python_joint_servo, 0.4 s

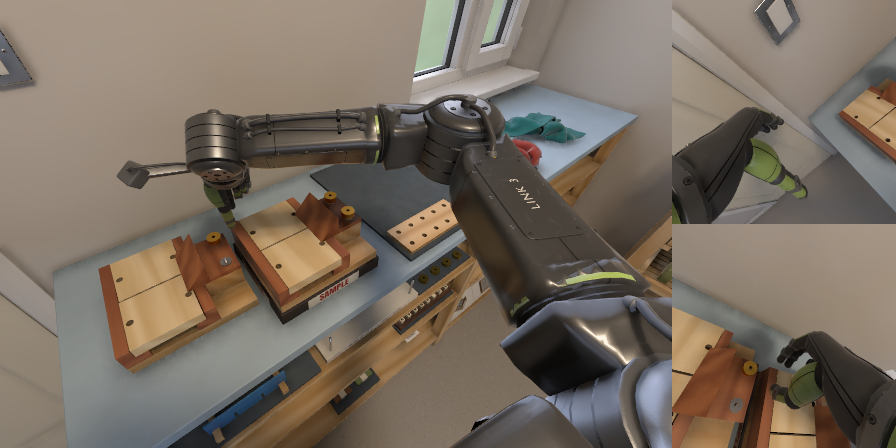R joints 96 23 -92 94 57 -80 78, 569 -49 136, 4 -1 -100, 100 -7 4, 35, tips 16 22 124, 24 72 125, 6 72 126, -10 41 65, -21 39 59. L joints 109 65 -72 101 83 -93 35, 479 331 318, 0 -1 -100, -100 0 0, 96, tips 15 12 123, 21 -106 124, 4 -106 125, -13 -107 122, -28 -104 102. Torso joints 338. Base. Camera 97 -35 512, 65 -33 -69, -45 -89 0
right.servo_j([1.682, 0.407, -1.614, 1.642, 1.002, -1.402, 1.360])
right.gripper.move(0.035)
right.move_thumb(0.016, 0.022, 0.124)
right.move_index(0.024, 0.072, 0.125)
right.move_middle(0.006, 0.072, 0.126)
right.move_ring(-0.010, 0.041, 0.065)
right.move_little(-0.021, 0.039, 0.059)
left.servo_j([1.910, 1.130, -1.259, 1.770, 1.456, -1.627, 0.617])
left.gripper.move(0.096)
left.move_thumb(0.015, 0.012, 0.123)
left.move_index(0.021, -0.106, 0.124)
left.move_middle(0.004, -0.106, 0.125)
left.move_ring(-0.013, -0.107, 0.122)
left.move_little(-0.028, -0.104, 0.102)
torso.move(0.338)
base.move(0.000, 0.000, 0.000)

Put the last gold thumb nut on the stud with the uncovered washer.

right.servo_j([1.743, 0.705, -1.589, 1.824, 1.077, -1.375, 1.219])
right.move_thumb(0.015, 0.022, 0.124)
right.move_index(0.023, 0.071, 0.125)
right.move_middle(0.006, 0.073, 0.125)
right.move_ring(-0.010, 0.040, 0.066)
left.servo_j([1.902, 1.137, -1.261, 1.778, 1.453, -1.618, 0.618])
left.move_thumb(0.015, 0.011, 0.123)
torso.move(0.342)
